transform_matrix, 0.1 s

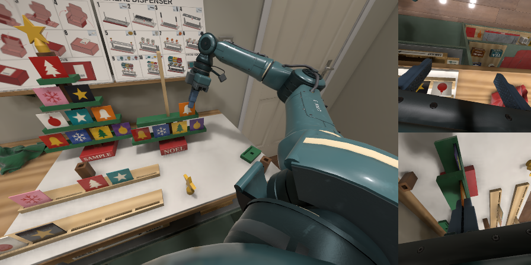R 475 -380 216, 14 32 -94, -91 42 0, 1. L 342 314 145, 25 -1 -97, 49 86 12, 110. Base. Head -44 36. Camera 92 -61 439, 58 -56 -59, -69 -72 0
right matrix: -0.392 -0.909 0.142 0.475 -0.853 0.416 0.316 -0.380 -0.346 0.002 -0.938 0.216; gripper: 0.001
left matrix: -0.835 0.489 0.253 0.342 0.503 0.864 -0.009 0.314 -0.223 0.120 -0.967 0.145; gripper: 0.110
base: 0.000 0.000 0.000
head: -0.765 0.631

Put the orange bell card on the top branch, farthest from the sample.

right matrix: -0.391 -0.909 0.142 0.474 -0.853 0.416 0.315 -0.380 -0.346 0.003 -0.938 0.216; gripper: 0.000
